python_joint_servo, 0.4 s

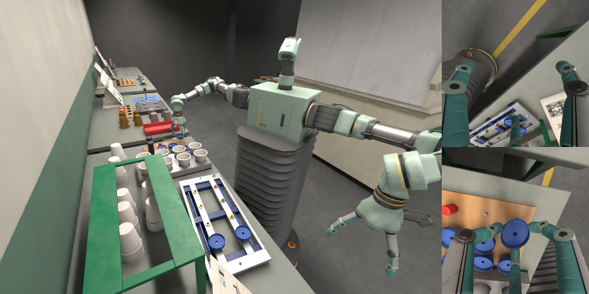R joints 91 119 -110 100 -119 84 0, 126 -661 69, 0 0 -100, -74 68 0, 50, tips 0 -32 146, 29 16 146, -30 17 146. L joints 108 80 -102 111 -123 115 44, 385 455 220, 0 0 -100, 62 78 0, 142, tips 0 82 147, 71 -41 147, -71 -41 147. Torso joints 388. Base. Camera 914 386 708, -66 -56 -49, -66 75 2
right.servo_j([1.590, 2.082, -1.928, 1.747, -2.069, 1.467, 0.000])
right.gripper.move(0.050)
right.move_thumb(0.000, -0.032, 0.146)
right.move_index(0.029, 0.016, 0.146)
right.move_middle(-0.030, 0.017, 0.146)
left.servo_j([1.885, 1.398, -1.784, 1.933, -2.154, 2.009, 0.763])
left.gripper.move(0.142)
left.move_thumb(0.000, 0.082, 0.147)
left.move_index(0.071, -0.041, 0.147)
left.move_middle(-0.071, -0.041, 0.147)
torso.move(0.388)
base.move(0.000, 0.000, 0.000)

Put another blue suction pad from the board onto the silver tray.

right.servo_j([1.561, 2.030, -1.778, 2.066, -2.170, 1.654, 0.292])
right.gripper.move(0.035)
right.move_thumb(0.000, -0.028, 0.145)
right.move_index(0.023, 0.013, 0.144)
right.move_middle(-0.023, 0.013, 0.144)
left.servo_j([1.884, 1.398, -1.784, 1.933, -2.154, 2.008, 0.764])
